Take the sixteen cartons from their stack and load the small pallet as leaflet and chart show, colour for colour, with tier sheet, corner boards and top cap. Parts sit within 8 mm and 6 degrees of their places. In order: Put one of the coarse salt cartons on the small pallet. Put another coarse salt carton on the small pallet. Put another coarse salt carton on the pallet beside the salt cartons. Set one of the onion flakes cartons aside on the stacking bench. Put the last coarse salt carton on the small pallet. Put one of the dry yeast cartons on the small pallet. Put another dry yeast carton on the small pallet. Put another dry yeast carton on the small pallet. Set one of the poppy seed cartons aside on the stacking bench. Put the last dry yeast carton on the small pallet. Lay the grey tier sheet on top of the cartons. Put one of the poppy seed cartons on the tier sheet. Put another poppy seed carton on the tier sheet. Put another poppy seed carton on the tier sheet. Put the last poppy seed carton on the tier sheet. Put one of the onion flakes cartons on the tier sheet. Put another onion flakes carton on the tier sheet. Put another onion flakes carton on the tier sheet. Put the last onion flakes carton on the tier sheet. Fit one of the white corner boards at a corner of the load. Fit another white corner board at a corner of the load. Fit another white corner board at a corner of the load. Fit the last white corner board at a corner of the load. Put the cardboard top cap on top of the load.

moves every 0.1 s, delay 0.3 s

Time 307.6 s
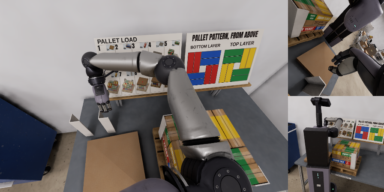C552 R461610323500600500527500404013t513527604i518553606m503552605r489553602e520556321 E477553

B505506500
hold
hold
hold
hold
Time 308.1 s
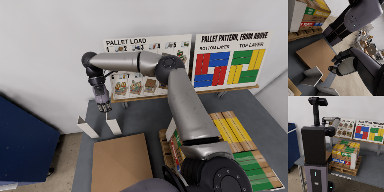C552 R461610323500600500527500404013t513527604i518553606m503552605r489553602e520556322 E477553

hold
hold
hold
R499512497t500494500i500506500m500506500r500506500
R497525496
R496542494
